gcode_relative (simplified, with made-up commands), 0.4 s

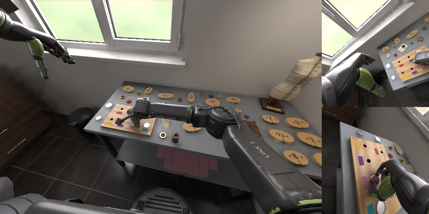R 462 213 19, 0 0 -100, 70 71 0, 13, tips 18 27 107, 18 65 108, 6 45 63, -10 42 56, -22 42 51. L 424 419 361, 0 0 -100, -100 0 0, 96, tips 15 12 123, 21 -106 124, 4 -106 125, -13 -107 122, -28 -104 102. Base. Head 7 45. Camera 103 14 530, 70 9 -70, 13 -99 0

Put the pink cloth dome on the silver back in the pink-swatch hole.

T1 G91 G1 X0.0 Y-0.2 Z-0.5 A0.0 B0.0 C0.0 S14.2
T1 M100 (thumb) 0.4 -4.7 1.6
T1 M100 (index) -0.9 7.8 2.1
